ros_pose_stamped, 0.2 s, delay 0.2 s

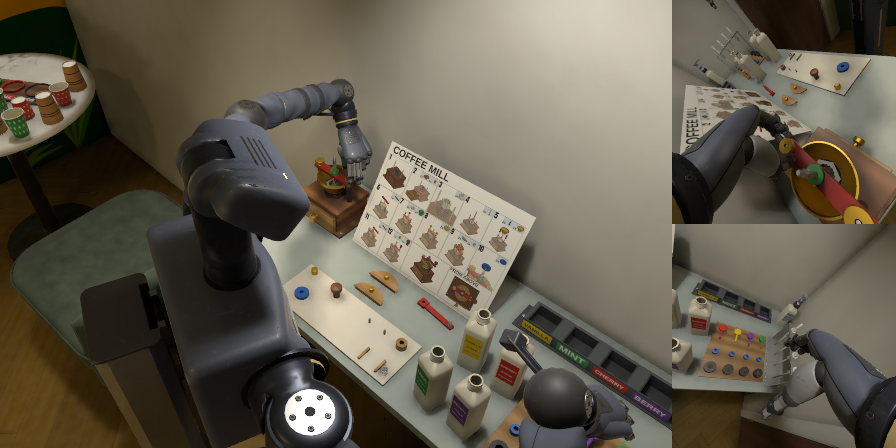R 441 -329 1140, 0 0 -100, 100 0 0, 96, tips 15 -12 123, 21 106 124, 4 106 125, -13 107 122, -28 104 102. L 480 528 967, -1 0 -100, 4 100 0, 22, tips 15 -29 124, 24 -66 125, 6 -67 125, -10 -42 56, -22 -41 51. Base. Camera -23 -544 1939, 28 66 -70, 91 -41 -1
right_pose: {position: {x: 0.4410, y: -0.3294, z: 1.1396}, orientation: {x: -0.707, y: -0.707, z: 0.000, w: 0.001}}
right_gripper: {position: 0.0960}
right_thumb: {thumb_x: 0.0149, thumb_y: -0.0120, thumb_z: 0.1231}
right_index: {index_x: 0.0211, index_y: 0.1056, index_z: 0.1242}
right_middle: {middle_x: 0.0039, middle_y: 0.1063, middle_z: 0.1253}
right_ring: {ring_x: -0.0125, ring_y: 0.1067, ring_z: 0.1216}
right_little: {little_x: -0.0281, little_y: 0.1044, little_z: 0.1022}
left_pose: {position: {x: 0.4799, y: 0.5285, z: 0.9672}, orientation: {x: -0.020, y: -1.000, z: -0.002, w: 0.003}}
left_gripper: {position: 0.0224}
left_thumb: {thumb_x: 0.0150, thumb_y: -0.0292, thumb_z: 0.1237}
left_index: {index_x: 0.0242, index_y: -0.0659, index_z: 0.1255}
left_middle: {middle_x: 0.0061, middle_y: -0.0672, middle_z: 0.1253}
left_ring: {ring_x: -0.0099, ring_y: -0.0424, ring_z: 0.0561}
left_little: {little_x: -0.0216, little_y: -0.0414, little_z: 0.0512}
base: {forward: 0.0000, left: 0.0000, turn_left: 0.000}

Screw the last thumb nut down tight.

right_pose: {position: {x: 0.4405, y: -0.3292, z: 1.1399}, orientation: {x: -0.707, y: -0.707, z: 0.000, w: 0.000}}
left_pose: {position: {x: 0.4795, y: 0.5277, z: 0.9679}, orientation: {x: 0.395, y: -0.919, z: -0.001, w: 0.001}}
left_gripper: {position: 0.0249}
left_thumb: {thumb_x: 0.0149, thumb_y: -0.0285, thumb_z: 0.1237}
left_index: {index_x: 0.0242, index_y: -0.0665, index_z: 0.1255}
left_middle: {middle_x: 0.0061, middle_y: -0.0687, middle_z: 0.1253}
left_ring: {ring_x: -0.0101, ring_y: -0.0426, ring_z: 0.0558}
left_little: {little_x: -0.0212, little_y: -0.0411, little_z: 0.0514}
